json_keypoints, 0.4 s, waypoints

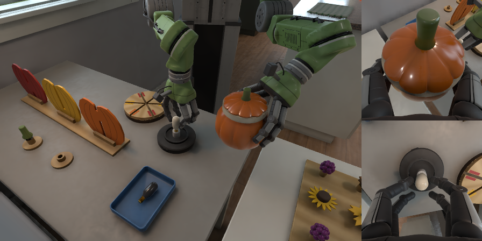R 412 -87 83, 0 0 -100, -65 -76 0, 31, tips 18 -23 147, 18 24 146, -18 23 147, -18 -23 146. L 510 90 172, 29 -63 -72, -90 -43 0, 122, tips 19 70 147, 18 -68 147, -18 -67 147, -18 68 147. Base. Camera 923 -36 528, -75 -7 -66, -9 100 0
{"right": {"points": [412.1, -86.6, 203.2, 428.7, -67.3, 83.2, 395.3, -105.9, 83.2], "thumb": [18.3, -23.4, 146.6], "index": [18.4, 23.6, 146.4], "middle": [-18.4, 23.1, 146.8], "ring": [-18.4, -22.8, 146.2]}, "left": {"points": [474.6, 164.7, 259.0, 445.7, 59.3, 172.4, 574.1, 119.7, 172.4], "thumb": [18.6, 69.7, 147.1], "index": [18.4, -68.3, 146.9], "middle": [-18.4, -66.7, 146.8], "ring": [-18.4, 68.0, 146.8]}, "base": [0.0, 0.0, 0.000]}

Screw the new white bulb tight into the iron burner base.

{"right": {"points": [407.5, -95.0, 203.3, 411.8, -69.9, 83.2, 402.5, -120.3, 83.3], "thumb": [18.3, -23.4, 147.1], "index": [18.4, 23.5, 146.5], "middle": [-18.4, 23.0, 146.9], "ring": [-18.4, -22.3, 146.0]}, "left": {"points": [474.1, 164.9, 260.5, 452.2, 62.6, 174.0, 567.0, 116.7, 174.1], "thumb": [16.4, 50.5, 151.2], "index": [22.4, -20.3, 148.9], "middle": [-14.4, -30.7, 149.8], "ring": [-15.4, 17.0, 147.8]}, "base": [0.1, 0.0, 0.000]}
